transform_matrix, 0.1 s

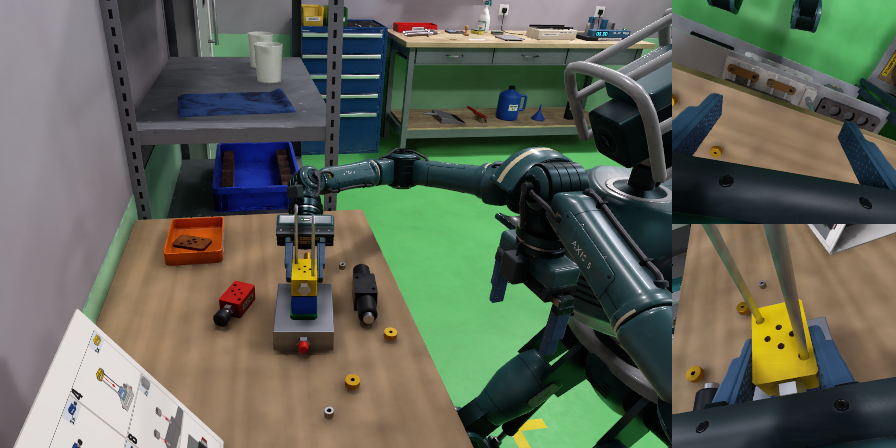R 539 -197 115, 23 83 -50, 96 -27 0, 46. L 290 94 187, 0 0 -100, 0 100 0, 110. Base. Camera 734 556 646, -28 -83 -48, -95 30 3
right matrix: 0.136 0.963 0.231 0.539 0.483 -0.268 0.833 -0.197 0.865 -0.002 -0.502 0.115; gripper: 0.046
left matrix: -1.000 0.000 -0.002 0.290 0.000 1.000 0.000 0.094 0.002 0.000 -1.000 0.187; gripper: 0.110
base: 0.000 0.000 0.000

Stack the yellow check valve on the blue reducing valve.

right matrix: 0.135 0.964 0.231 0.538 0.481 -0.267 0.835 -0.197 0.866 -0.002 -0.499 0.112; gripper: 0.036
left matrix: -1.000 0.000 0.000 0.290 0.000 1.000 0.000 0.094 0.000 0.000 -1.000 0.188
